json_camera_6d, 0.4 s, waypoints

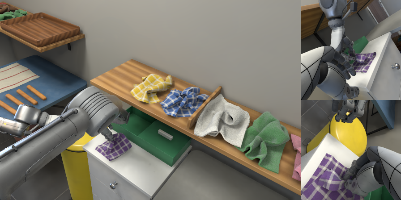R -190 183 1129, 37 75 55, -61 -25 75, 0, tips 18 44 134, 27 57 136, 7 56 133, -11 46 60. L -365 176 1114, 39 71 59, -92 36 17, 26, tips 15 -30 134, 25 -72 135, 7 -72 135, -11 -43 71. Base. Camera 1637, 7 -80 -60
{"right": {"position": [-0.190, 0.183, 1.129], "rotation": [-0.701, 0.616, -0.360, -0.609, -0.254, 0.752], "gripper": 0.000, "thumb": [0.018, 0.044, 0.134], "index": [0.027, 0.057, 0.136], "middle": [0.007, 0.056, 0.133], "ring": [-0.011, 0.046, 0.060]}, "left": {"position": [-0.365, 0.176, 1.114], "rotation": [0.093, 0.605, -0.791, -0.916, 0.364, 0.171], "gripper": 0.026, "thumb": [0.015, -0.030, 0.134], "index": [0.025, -0.072, 0.135], "middle": [0.007, -0.072, 0.135], "ring": [-0.011, -0.043, 0.071]}, "base": [0.000, 0.000, 0.000]}

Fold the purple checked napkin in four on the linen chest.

{"right": {"position": [-0.164, 0.173, 1.095], "rotation": [-0.715, 0.602, -0.357, -0.647, -0.376, 0.663], "gripper": 0.000, "thumb": [0.019, 0.062, 0.126], "index": [0.023, 0.045, 0.131], "middle": [0.006, 0.050, 0.130], "ring": [-0.011, 0.046, 0.060]}, "left": {"position": [-0.365, 0.176, 1.114], "rotation": [0.093, 0.606, -0.790, -0.916, 0.363, 0.170], "gripper": 0.026, "thumb": [0.015, -0.030, 0.134], "index": [0.025, -0.072, 0.135], "middle": [0.007, -0.072, 0.135], "ring": [-0.011, -0.043, 0.071]}, "base": [0.000, 0.000, 0.000]}
